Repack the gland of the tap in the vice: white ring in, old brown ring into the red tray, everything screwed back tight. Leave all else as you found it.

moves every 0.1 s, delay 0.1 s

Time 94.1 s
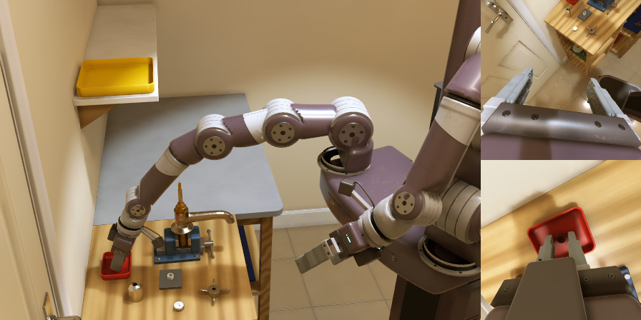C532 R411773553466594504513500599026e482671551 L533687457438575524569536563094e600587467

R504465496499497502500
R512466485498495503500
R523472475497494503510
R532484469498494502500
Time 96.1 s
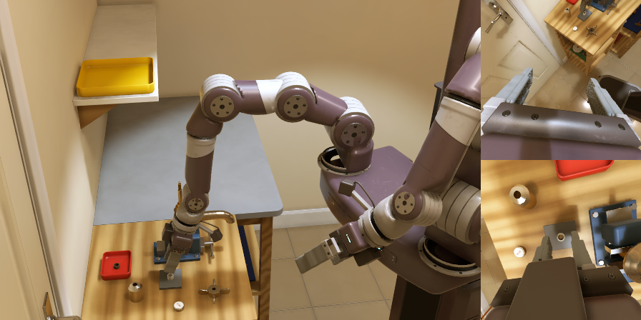C532 R448764542466594497490500600036e486642545 L533686457438575524569536563094e600587467

hold
hold
hold
R502509498
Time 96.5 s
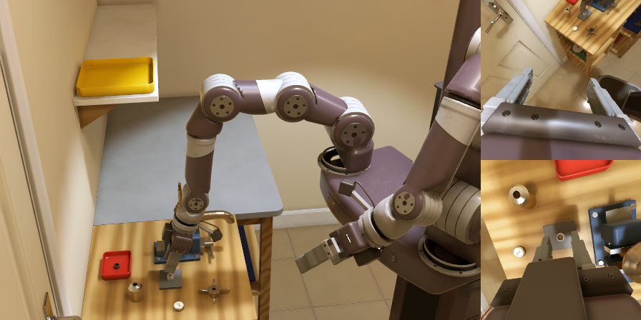C532 R449764542466594497490500600036e486642545 L533686457438575524569536563094e600587467

R503520497
R502521498
R501515499
R502507500
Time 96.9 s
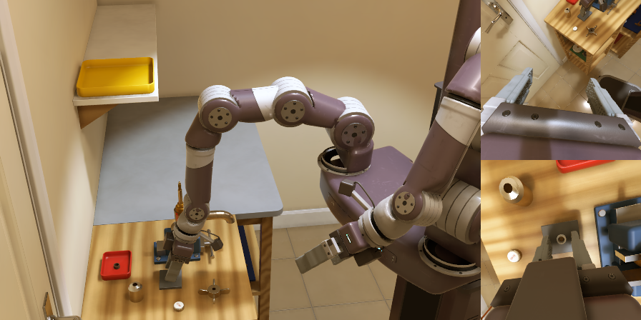C532 R449772541466594497490500600036e485649544 L533686457438575524569536563094e600587467

hold
hold
hold
R500499500500500500476
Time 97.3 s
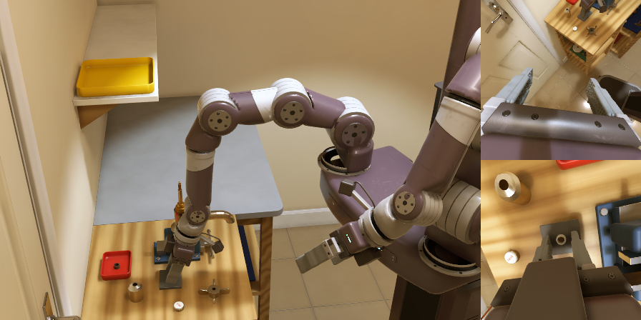C532 R449773541466594497490500600036e484651544 L533686457438575524569536563094e600587467

hold
hold
hold
hold
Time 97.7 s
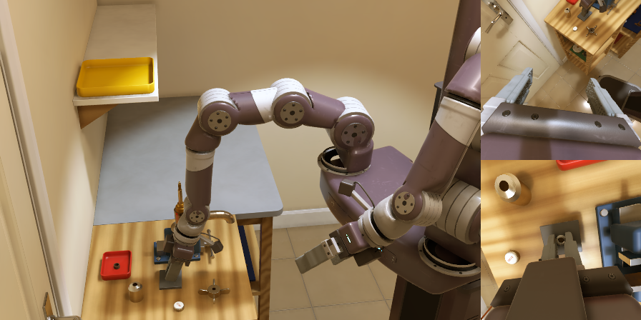C532 R449773541466594497490500600017e484651544 L533686457438575524569536563094e600587467

hold
R501487500
R501474500
R501462500499502500500
